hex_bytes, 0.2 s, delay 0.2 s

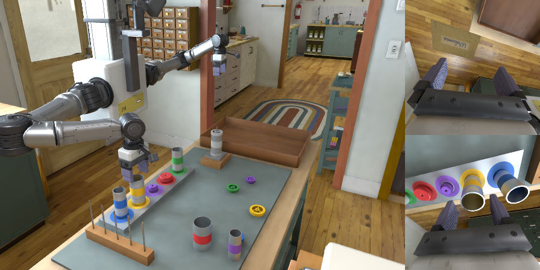R -224 542 913, 0 100 0, -51 0 -86, 65. L 99 378 1756, 0 100 0, -36 0 -93, 94. Base. Camera 1513, 0 40 92, 100 0 0

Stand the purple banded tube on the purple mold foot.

7FF8007F78008008004EF800800800800800800000800800800
